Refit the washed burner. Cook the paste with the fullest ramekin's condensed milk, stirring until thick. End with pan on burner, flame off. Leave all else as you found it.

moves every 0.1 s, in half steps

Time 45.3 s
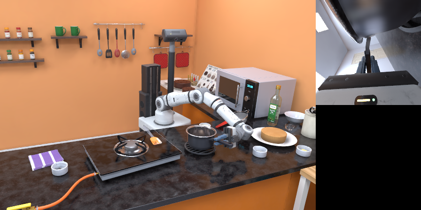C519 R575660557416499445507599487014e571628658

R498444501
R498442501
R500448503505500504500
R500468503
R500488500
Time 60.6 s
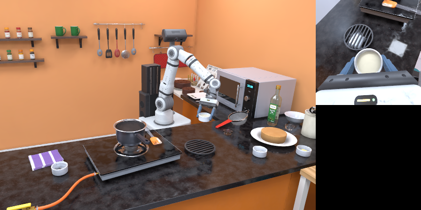C519 R572658629465579450418500558075e532568717

R449468404497524500500
R444470407498524501500
R438470409498524501500
R433470413498522501500
R428470416498522501500
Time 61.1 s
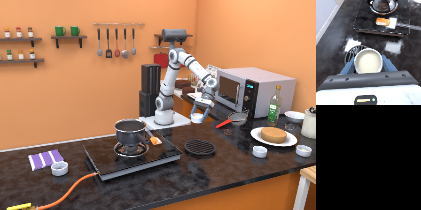C519 R555650604455579459433501574075e534572704

R425472419498522501500
R421474424500522500500
R417474427500520500500
R412472431498520501500
R410472435498520501500
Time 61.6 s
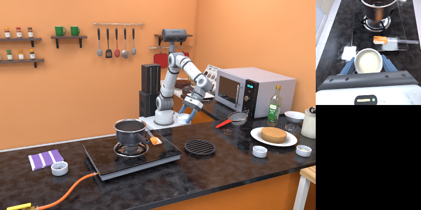C519 R532643584448579469449500586075e532577690

R407474442498520501500
R405476446498520501500
R403474450498518501500
R400474452498518501500
R396474457498518501500
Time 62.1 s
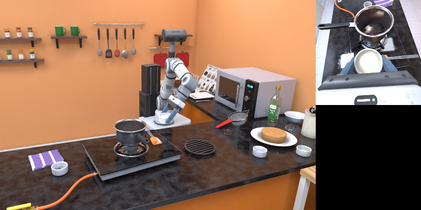C519 R508637571443579477464501593075e525584676

R397476462500518500500
R401478466500518500500
R407480472498516501500
R417482479500512503500
R432486485501510502500
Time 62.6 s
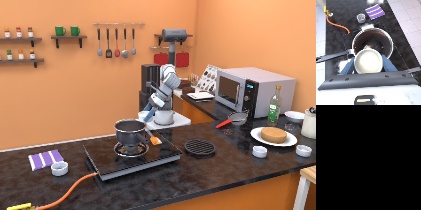C519 R480632562440579487480500598075e516593664

R453502490500508500500
R472518493
R489514498498502501500
hold
hold
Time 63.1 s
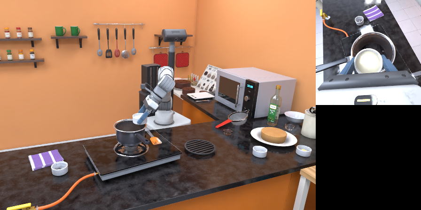C519 R475634561439579489483501599075e513596661

hold
hold
R503498500497500490500
R504496499495500476500
R504494499494500465500
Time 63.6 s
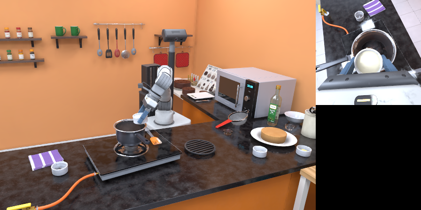C519 R476634561449585487483505598075e511596661

R507494500492500459500
R507494500490498453500
R506492501489498451500
R503492500491500457500
R504492499492500462500
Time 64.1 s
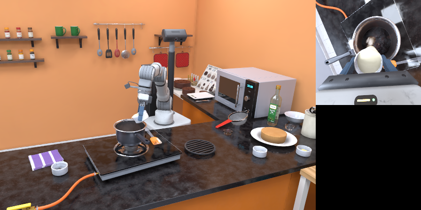C519 R477633560488597479489520597075e502595663

R504494499494500465500
R500492500493500468500
R498494501493500468500
R500494503493500468500
R498494501493498468500
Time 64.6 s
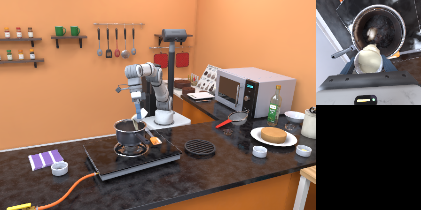C519 R478631560518594473496529596075e494596663

R498496501493498468500
R497496500493500468500
R498494501493500468500
R497492502493500468500
R494492502493500468500
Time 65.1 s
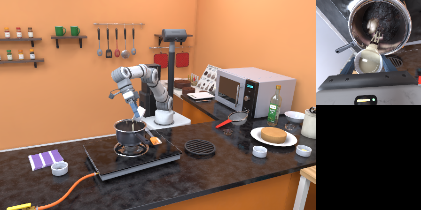C519 R477630561546583467506534594075e487598664

R496494501493500468500
R496496501493500468500
R494496502492500469500
R494494502492498469500
R494494502493498468500
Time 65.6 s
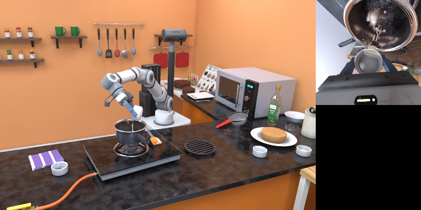C519 R475628561568563462517537591075e480600665

R493496500493500468500
R492498503493500468500
R492496503493500468500
R491498502493500468500
R491498502493500468500
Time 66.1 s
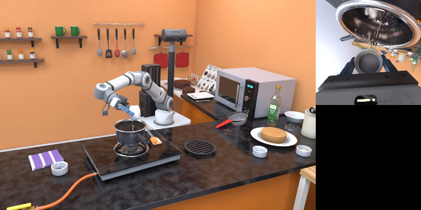C519 R473628561583537459528536589075e474604665

R491500502493498468500
R491498502495498469500
R490500503493500468500
R492500503493500468500
R492500503495500474500
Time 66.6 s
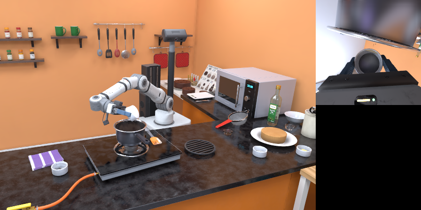C519 R471628562590508458538531587075e469609664

R494502502496500481500
R498500501497500490500
hold
R500498500
hold
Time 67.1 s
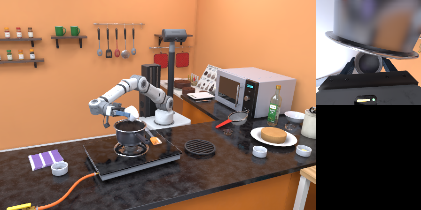C519 R470628562590502457540530587075e468610663

hold
hold
hold
hold
hold
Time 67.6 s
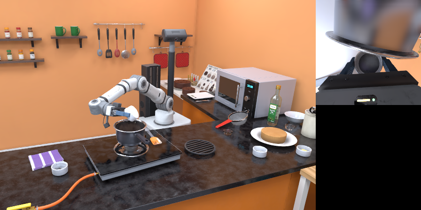C519 R470628562590502457540530587075e468610663

hold
hold
hold
hold
hold
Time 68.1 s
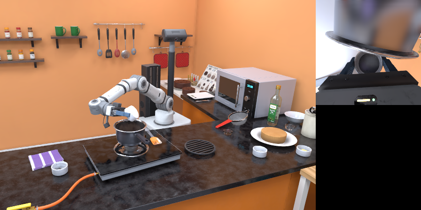C519 R470628562590502457540530587075e468610663

hold
hold
hold
hold
hold
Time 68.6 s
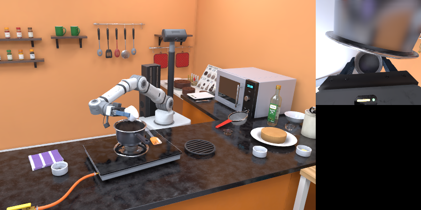C519 R470628562590502457540530587075e468610663

hold
hold
hold
hold
hold
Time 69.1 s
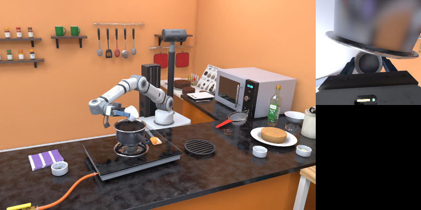C519 R470628562590502457540530587075e468610663

hold
hold
R504498499502500513500
R509498498506500528500
R514498499509500543500
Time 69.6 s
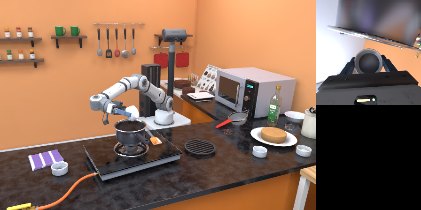C519 R472628562589516458536532588075e469609664

R516500498510500554500
R518502497512500563500
R518504497514502567500
R515504497514502567500
R513506498514500567500
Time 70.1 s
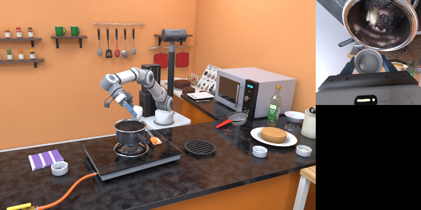C519 R476629561564568464514536592075e479601665

R510510497513500568500
R508510497513502568500
R506510501514502569500
R503510500515502568500
R500510500514500567500
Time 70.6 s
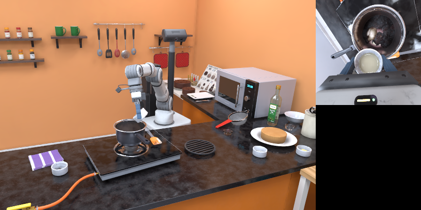C519 R478632560509596474494526596075e495596663

R497510500514500567500
R495510504514502567500
R495510504513502565500
R492508503513500558500
R494504502512500551500
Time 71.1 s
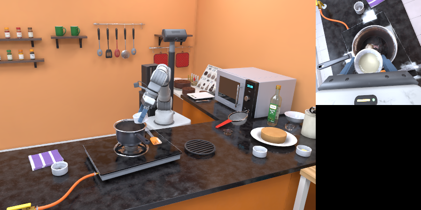C519 R476634561454588486483507598075e509595661

R509494506508498538500
R533486511505494526500
R564494520501490514500
R591512525501486504500
R608522532500482500500
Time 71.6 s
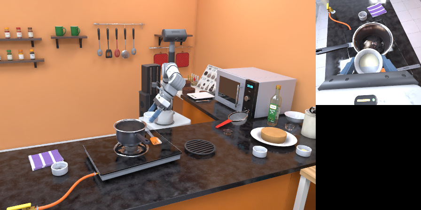C519 R492634565440578483474501596075e519590667

R613524539502480499500
R612524544502480499500
R610526548502480499500
R606526553500480497500
R606524559500480497500
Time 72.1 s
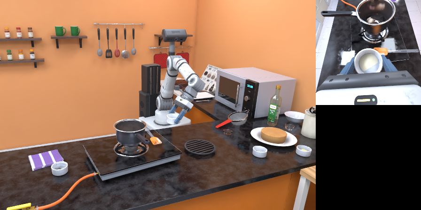C519 R522641578445579472455501590075e528580682

R604526563500480500500
R599528566500478500500
R593528573502478499500
R590526578502478499500
R588528582502478499500
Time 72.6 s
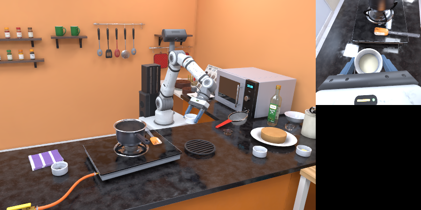C519 R549648598452578461438501578075e533574697

R583530585502476499500
R576530590502476499500
R572530594500476500500
R567532597500476500500
R560532602502474499500
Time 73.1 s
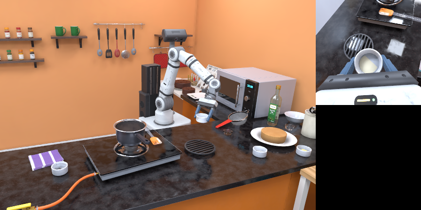C519 R568657623462578451421501562075e533570712

R553534605502474499500
R547536607502472499500
R538542606502472499500
R528550601502474499500
R518570571502482499500
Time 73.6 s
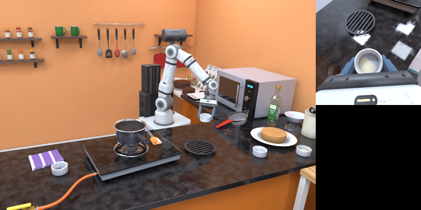C519 R579669651476578443409501540075e528567724

R510586540503490500500
R505580514
R501560504500498500500
R498532501
R500510500
